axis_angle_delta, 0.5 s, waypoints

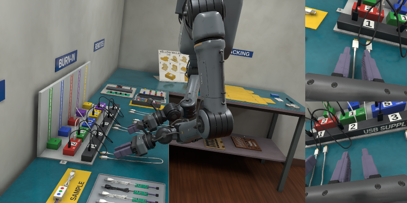R 239 -76 63, 85 15 -50, 10 -99 -12, 27. L 267 94 27, 87 6 -50, 7 -100 1, 27. Base. Camera 148 1174 605, 1 -95 -30, -99 -5 14

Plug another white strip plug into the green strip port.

right position: 0.0 0.0 0.0; rotation: 0.67 -0.74 0.06 0.1
left position: 4.2 0.5 -1.7; rotation: -0.30 0.93 -0.20 0.2
base: 0.0 -0.1 0.0
